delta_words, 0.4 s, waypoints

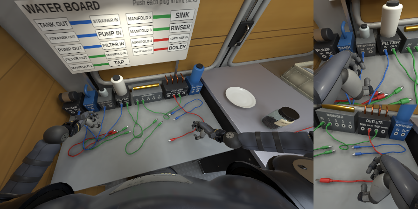R 229 642 246, -50 86 -2, -5 0 100, 18, tips 16 23 106, 17 68 107, 7 44 74, -10 41 66, -21 39 59. L -338 561 285, 44 87 23, 46 0 -89, 14, tips 17 -27 106, 17 -67 108, 7 -43 75, -10 -40 66, -22 -39 59. Base. Head -6 54. Camera 703, 0 81 58, 100 0 0

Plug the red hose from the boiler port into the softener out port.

R left 1 down 1 away 1 tipaway 0 close 3t501503500i500500501m499500500r500500499l501500499 L right 0 open 1t500500500i500501500m500500500r500500500l500500500 B500500500
